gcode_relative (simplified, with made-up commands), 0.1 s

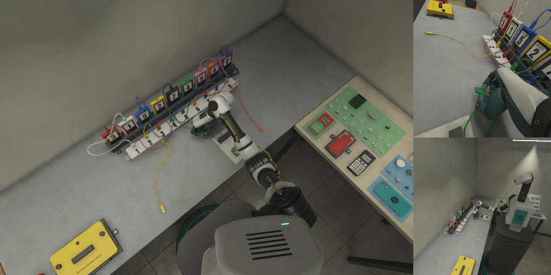R 469 -235 38, -29 18 -94, 58 81 -2, 2, tips 18 34 106, 18 57 108, 7 45 63, -10 43 56, -22 42 50. Base. Camera 100 37 1143, 29 -24 -93, -62 -78 1

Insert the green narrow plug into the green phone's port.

G91 G1 X-3.0 Y1.9 Z20.1 A0.5 B-0.6 C0.7 S0.0
